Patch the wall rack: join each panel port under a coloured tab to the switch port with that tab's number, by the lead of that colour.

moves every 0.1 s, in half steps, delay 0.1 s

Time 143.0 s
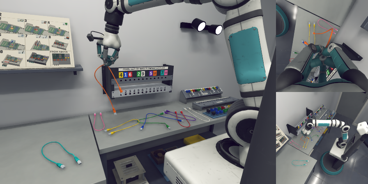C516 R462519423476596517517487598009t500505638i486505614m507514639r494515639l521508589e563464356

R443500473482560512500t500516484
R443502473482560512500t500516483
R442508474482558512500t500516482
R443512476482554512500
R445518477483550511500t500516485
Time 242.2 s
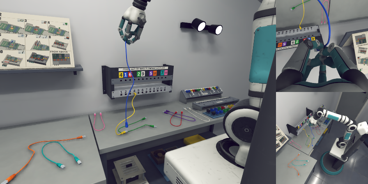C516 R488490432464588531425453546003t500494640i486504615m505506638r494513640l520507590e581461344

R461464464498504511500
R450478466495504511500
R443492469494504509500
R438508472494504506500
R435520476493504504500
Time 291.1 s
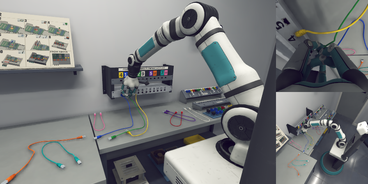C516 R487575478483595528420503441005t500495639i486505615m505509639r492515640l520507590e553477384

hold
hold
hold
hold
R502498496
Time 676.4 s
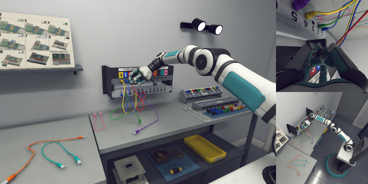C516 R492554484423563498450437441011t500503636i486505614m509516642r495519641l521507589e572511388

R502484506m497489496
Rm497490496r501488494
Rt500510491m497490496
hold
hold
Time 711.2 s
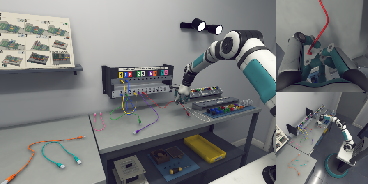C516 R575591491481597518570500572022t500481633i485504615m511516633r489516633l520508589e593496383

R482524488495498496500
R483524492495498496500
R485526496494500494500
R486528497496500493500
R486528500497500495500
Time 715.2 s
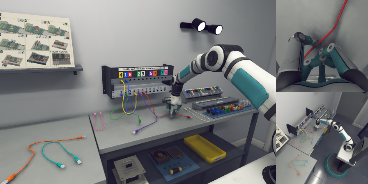C516 R563610484492600503538500592022t500481633i485504615m511516633r489516633l520508589e584508390

R500488493501480497500
R499478498
R498472501
R498472501
R501472502
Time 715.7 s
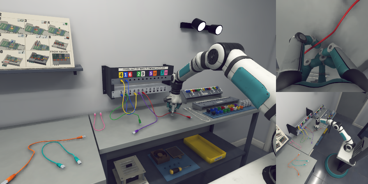C516 R562606483494600502523500597022t500481633i485504615m511516633r489516633l520508589e583506389

R501472502
R499472503
R498474501
R500482500
hold
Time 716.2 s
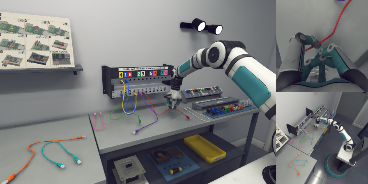C516 R562599484494600502523500597022t500481633i485504615m511516633r489516633l520508589e583504388

hold
hold
hold
hold
hold
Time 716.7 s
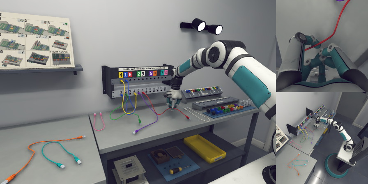C516 R562599484494600502523500597022t500481633i485504615m511516633r489516633l520508589e584504388

hold
hold
R501498497
hold
hold
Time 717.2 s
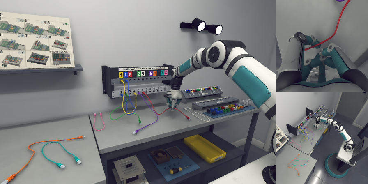C516 R562599484494600502523500597022t500481633i485504615m511516633r489516633l520508589e584504387

hold
hold
hold
hold
hold
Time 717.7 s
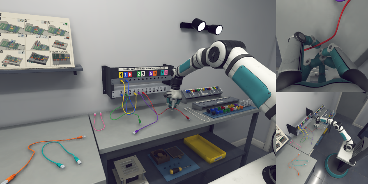C516 R562599484494600502523500597022t500481633i485504615m511516633r489516633l520508589e584504387

hold
hold
hold
hold
hold
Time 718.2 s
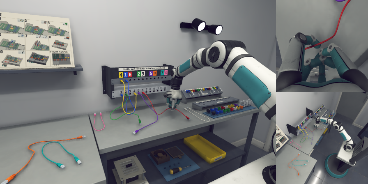C516 R562599484494600502523500597022t500481633i485504615m511516633r489516633l520508589e584504387

hold
hold
hold
R503508498
R503518498
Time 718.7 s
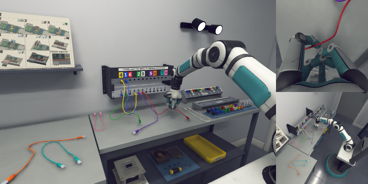C516 R562599484494600502523500597022t500481633i485504615m511516633r489516633l520508589e584504387

R504524495
R504522495
R504522495
R503520498
R503512498
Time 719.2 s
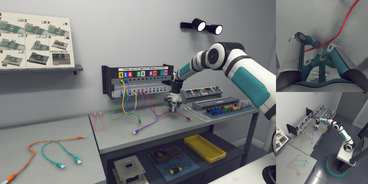C516 R563606483494600502523500597022t500481633i485504615m511516633r489516633l520508589e584506388

hold
hold
hold
hold
hold
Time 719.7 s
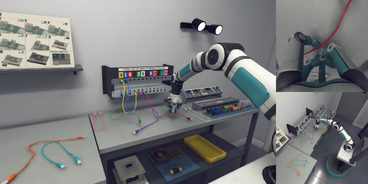C516 R563607483494600502523500597022t500481633i485504615m511516633r489516633l520508589e584506389

hold
hold
Rt500485506
Rt500474510
Rt500463513
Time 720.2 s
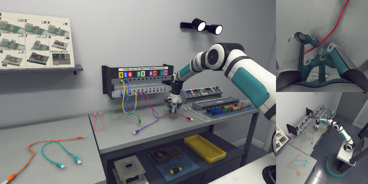C516 R563607483494600502523500597024t500478634i485504615m511516633r489516633l520508589e584506389

Rt500463508
Rt500468504
Rt500472501
Rt500480500
Rt500485499
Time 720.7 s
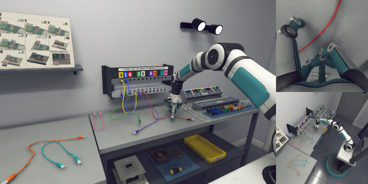C516 R563607483494600502523500597062t500421648i485504615m511516633r489516633l520508589e584506389

hold
Rt500496499
Rt500498500
Rt500497499
hold
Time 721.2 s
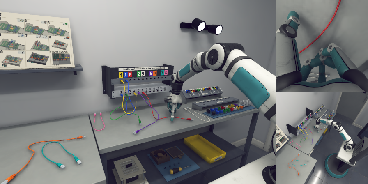C516 R563607483494600502523500597070t500409647i485504615m511516633r489516633l520508589e584506389

hold
hold
hold
R502482499
R500466500
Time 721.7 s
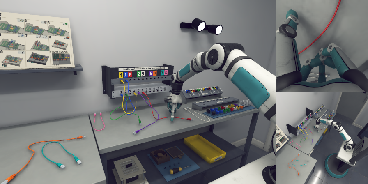C516 R563607483494600502523500597071t500408646i485504615m511516633r489516633l520508589e584506389

R500456500
R501458497
R501460497
R502462499
R502474499
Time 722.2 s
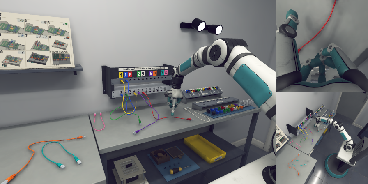C516 R563596483494600502523500597071t500407646i485504615m511516633r489516633l520508589e584503387

hold
hold
hold
hold
hold
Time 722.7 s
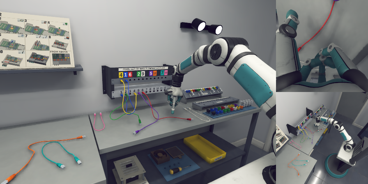C516 R563594483494600502523500597071t500407646i485504615m511516633r489516633l520508589e584502386

hold
hold
R533500499498496494500t500513501i536489532l467488551
R565502500495492486500t500517501i598469533l405468561
R580502501496490483500t500517500i624461508l367456532
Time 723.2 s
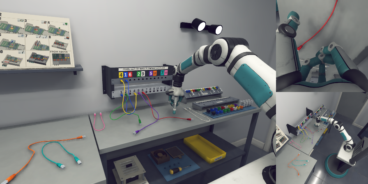C516 R567595483497600501521500598067t500415647i499500633m511516633r489516633l513505614e585502386

R580502501498490482500t500513499i597469484
R579500499497492481500t500511500
R572502499497492481500t500511500
R543500500499494488500t500511500
R516500499t500511500
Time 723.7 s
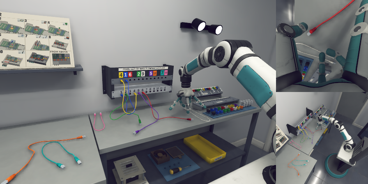C516 R588596484513599498513500599052t500436647i609465633m511516633r489516633l388464630e589504388

R503498498
Rt500502500
Rt500497500
Rt500494500
Rt500491500
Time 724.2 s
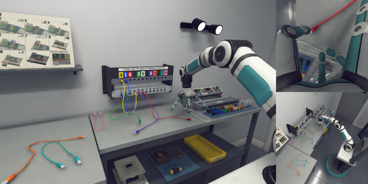C516 R589596484513599498513500599048t500442647i610464632m511516633r489516633l387463629e590504388

Rt500493501i502499498m497496497r503496497l501500501
Rt500485500i503499497m500500499r500499500l500500499
Rt500491499r499500500
Rt500498499m501502501
Rr499501501l498499498
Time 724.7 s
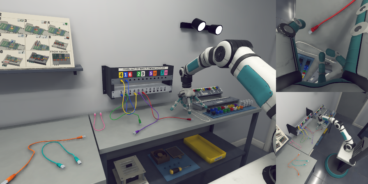C516 R589596484513599498513500599057t500427647i610464632m511515632r489514632l390464632e590504388

Rl497499497
Rt500502500
Rt500503500
Rt500504500
Rt500504500
Rt500503500
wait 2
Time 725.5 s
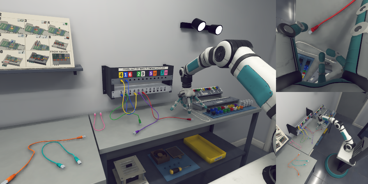C516 R589596484513599498513500599053t500435646i610464632m511516632r489515633l390464632e590504388

hold
Rt500499500
hold
Rt500496501
Rt500505502i501500499m495493495r505493495l499500499
Rt500522499i498501502m491487489r510487488l501501501
Rt500533495i495502504m489485485r512485484l504501504
Rt500526495i494502505m492489490r508490490l505502504
Rt500471501i505498495m505510508r495511509l494498494
Rt500466503
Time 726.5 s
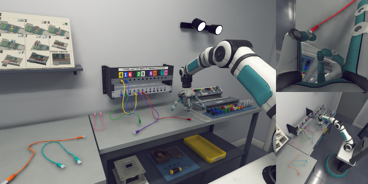C516 R589596484513599498513500599016t500464644i605466636m506502623r494501622l395466636e590504388

Rt500474501m505512508r494513509
Rt500493498r497506503
Rt500497499
hold
hold
Rt500501500
